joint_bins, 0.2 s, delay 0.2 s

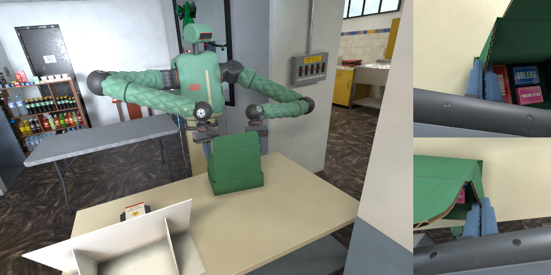R joints 102 34 -112 109 89 -70 55, 744 -68 196, 10 0 -100, 32 -95 3, 2. L joints 47 52 -58 127 30 -74 53, 737 184 177, 70 -15 -70, -23 -97 -3, 2. Torso joints 845. Base. Camera 1653 -169 676, -91 10 -39, 15 98 -10

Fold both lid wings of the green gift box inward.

129 129 122 145 92 133 174 0 118 124 122 133 86 122 150 0 127 128 128 128
